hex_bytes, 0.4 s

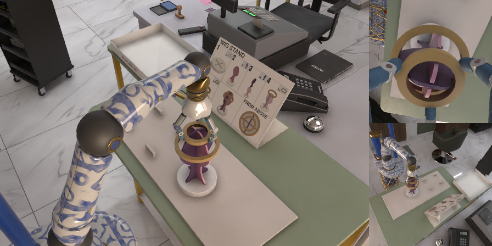R 23 774 738, 1 100 1, 94 -1 34, 87, tips 0 -50 147, 44 25 146, -46 27 146. Base. Camera 1045, -1 71 71, 100 2 0

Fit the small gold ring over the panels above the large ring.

8017FF85E8008008007B580073481790B8968346F289F833800800800
